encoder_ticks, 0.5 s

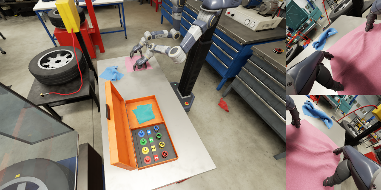R joints -8 0 2 93 -7 -54 11, 485 -175 16, 5 -1 -100, 100 -6 5, 96, tips 15 -8 123, 24 104 125, 6 105 126, -10 40 66, -21 39 60. L joints 22 55 -110 82 15 -61 88, 491 22 14, 2 -1 -100, -100 5 -2, 96, tips 16 8 124, 24 -105 124, 6 -105 125, -10 -40 66, -21 -39 60. Torso joints 680. Base. Camera 720 991 817, -16 -61 -77, -97 26 -1
1961,2050,2070,3105,1963,1438,2175,96,15,-8,123,24,104,125,6,105,126,-10,40,66,-21,39,60,2296,2679,797,2981,2214,1352,3049,96,16,8,124,24,-105,124,6,-105,125,-10,-40,66,-21,-39,60,680,0,0,2048

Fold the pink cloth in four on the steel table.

1957,2002,2066,3132,1943,1500,2196,96,16,-8,124,24,105,125,6,105,125,-10,40,65,-21,39,60,2295,2677,797,2978,2215,1355,3049,96,16,7,124,24,-105,124,6,-105,125,-10,-40,66,-21,-39,60,680,0,0,2048
